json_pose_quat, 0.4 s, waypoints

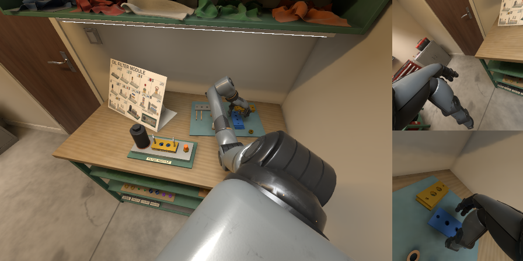R 350 -689 58, 0 0 -100, -72 -69 0, 70, tips 17 3 123, 27 90 125, 6 90 124, -13 40 67. L 542 272 254, 0 0 -100, -100 0 0, 96, tips 17 13 122, 29 -106 123, 6 -107 125, -18 -107 121. Base. Head -48 48. Camera 103 -59 624, 45 -50 -74, -74 -67 0
{"right": {"position": [0.350, -0.689, 0.058], "rotation": [0.001, -0.919, 0.394, -0.002], "gripper": 0.070, "thumb": [0.017, 0.003, 0.123], "index": [0.027, 0.090, 0.125], "middle": [0.006, 0.090, 0.124], "ring": [-0.013, 0.040, 0.067]}, "left": {"position": [0.542, 0.272, 0.254], "rotation": [0.001, 0.707, -0.707, 0.000], "gripper": 0.096, "thumb": [0.017, 0.013, 0.122], "index": [0.029, -0.106, 0.123], "middle": [0.006, -0.107, 0.125], "ring": [-0.018, -0.107, 0.121]}, "base": [0.000, 0.000, 0.000], "head": [-0.839, 0.839]}

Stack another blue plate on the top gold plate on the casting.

{"right": {"position": [0.352, -0.690, 0.036], "rotation": [0.001, -0.920, 0.392, -0.002], "gripper": 0.055, "thumb": [0.017, 0.011, 0.123], "index": [0.027, 0.081, 0.125], "middle": [0.006, 0.082, 0.124]}}
